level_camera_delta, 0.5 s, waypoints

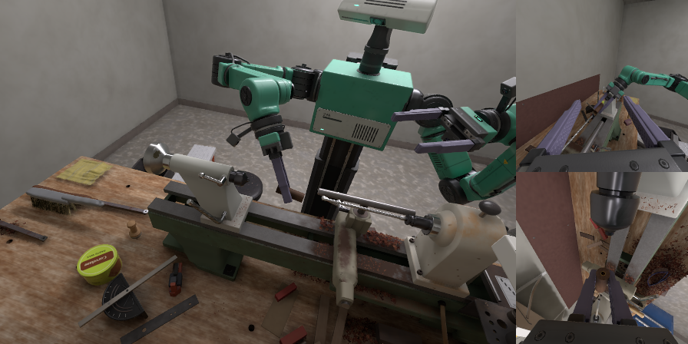R 89 371 367, 33 75 -57, 23 52 82, 20. L 307 214 400, -99 7 -12, -13 -17 98, 80. Camera 660, 4 64 77, 100 -7 0

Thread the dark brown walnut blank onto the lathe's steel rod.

R520492499500500500490 L500500500
